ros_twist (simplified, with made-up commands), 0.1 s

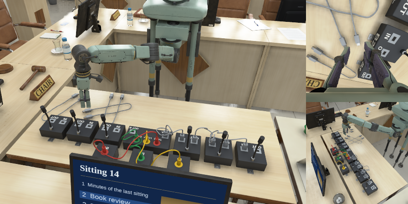R 804 -331 106, 2 -5 -100, 95 32 0, 35. Base. Camera 1696 161 827, -79 -14 -60, -19 98 1

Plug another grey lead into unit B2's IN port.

twist: {linear: {x: -0.010, y: 0.032, z: -0.095}, angular: {x: -0.37, y: -0.12, z: 0.04}}
gripper: {position: 0.035}
cmd_vel: {linear: {x: 0.000, y: 0.000}, angular: {z: 0.00}}
